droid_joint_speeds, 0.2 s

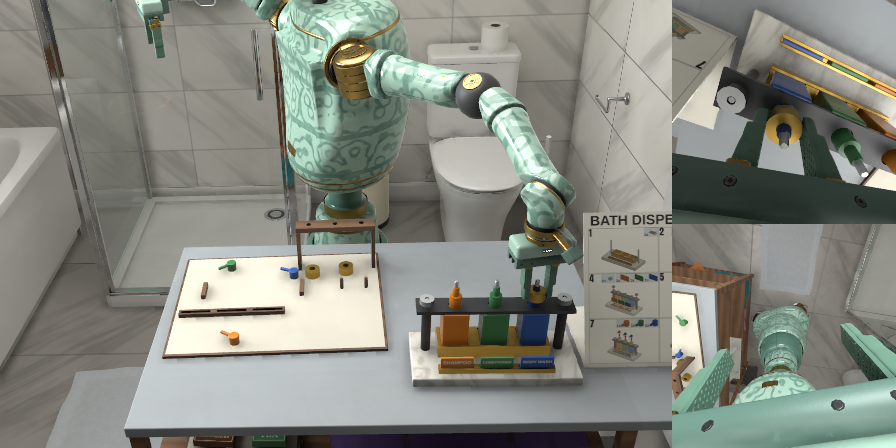R joints 133 27 -103 90 -96 118 -159, 443 -118 438, 0 0 -100, 0 -100 0, 110. L joints 82 122 -112 48 -86 84 -27, -72 802 160, 0 1 -100, 98 -21 -1, 33. Torso joints 385. Base. Camera 668 1741 1032, -29 -80 -53, -93 36 -3

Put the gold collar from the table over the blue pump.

[0.00, 0.00, 0.00, 0.00, 0.00, 0.00, 0.00, 0.00, -0.03, 0.00, -0.02, 0.01, 0.07, -0.03, -2.15, 0.75, 0.000, 0.000, 0.000, 0.00]
